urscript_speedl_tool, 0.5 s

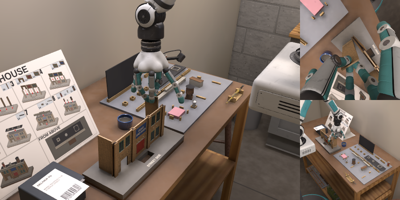R 27 537 965, 5 99 -16, -57 -10 -81, 1, tips 0 -7 146, 90 -29 145, 5 6 148, -6 7 147, -92 -30 144. Base. Camera 690, 2 49 87, 100 -4 0

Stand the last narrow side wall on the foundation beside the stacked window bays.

speedl(in_tool([-0.002, 0.001, 0.012, 0.00, -0.05, -0.01]), a=5)
rq_move(246)
set_thumb([0.000, 0.000, 0.000])
set_index([0.000, 0.000, 0.000])
set_middle([0.000, 0.000, -0.002])
set_ring([-0.002, 0.002, 0.002])
set_little([0.000, 0.000, 0.000])
set_base([0.000, 0.000, 0.000])
